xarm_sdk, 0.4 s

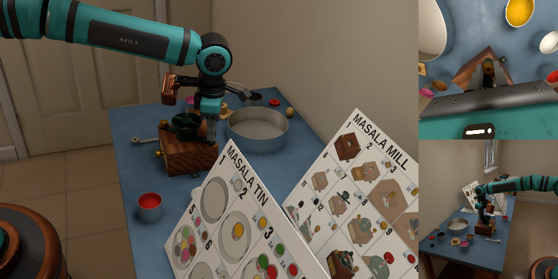R 749 -228 115, 0 0 -100, -52 -85 0, 24. Camera 364 -1056 747, 34 74 -58, 91 -41 1
arm.set_servo_cartesian([748.9, -228.2, 115.0, -180.0, 0.1, -31.6])
arm.set_gripper_position(184)

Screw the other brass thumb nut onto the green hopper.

arm.set_servo_cartesian([749.3, -228.4, 107.5, -180.0, 0.1, -31.6])
arm.set_gripper_position(3)
